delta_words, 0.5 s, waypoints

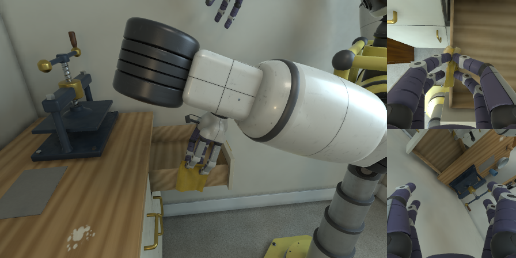R 87 -10 1030, -56 82 -8, -41 -36 -84, 202, tips 29 -117 235, 29 116 235, -29 116 235, -29 -116 235. L 0 554 756, -38 92 -4, -12 0 99, 1, tips 29 14 235, 29 -12 236, -29 -33 235, -29 19 235. Camera 1350, -1 46 89, 100 1 0

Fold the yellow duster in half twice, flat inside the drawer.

Rt500500500i500500500m500500500r500500500 L left 1 down 4 near 1 tipnear 1 tipleft 8 close 1t500491497i500514494m500500500r500500500
